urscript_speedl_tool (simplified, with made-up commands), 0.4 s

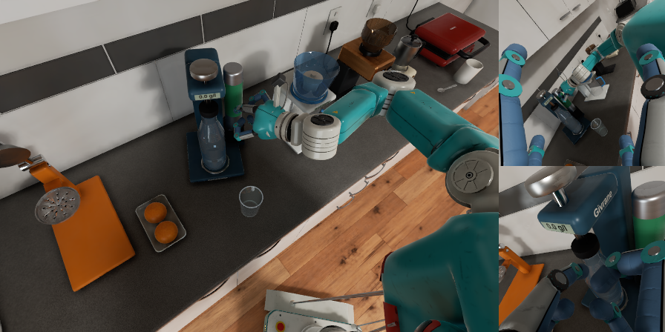R -6 434 426, -74 32 59, 47 87 12, 5, tips 0 1 123, 19 0 91, 0 19 91, -20 0 91. L 46 213 -146, 41 7 91, 90 -18 -39, 126, tips 0 73 123, 73 0 123, 0 -73 123, -73 0 123. Camera 772, 4 85 53, 100 -5 0

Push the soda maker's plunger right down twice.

right: speedl(in_tool([0.052, -0.120, -0.007, -0.44, -0.17, 0.47]), a=5)
right: rq_move(244)
right: set_thumb([0.000, 0.000, 0.000])
right: set_index([0.000, 0.000, 0.000])
right: set_middle([0.000, 0.000, 0.000])
right: set_ring([0.000, 0.000, 0.000])
left: speedl(in_tool([0.000, 0.000, 0.000, 0.00, 0.00, 0.00]), a=5)
left: rq_move(0)
left: set_thumb([0.000, 0.000, 0.000])
left: set_index([0.000, 0.000, 0.000])
left: set_middle([0.000, 0.000, 0.000])
left: set_ring([0.000, 0.000, 0.000])
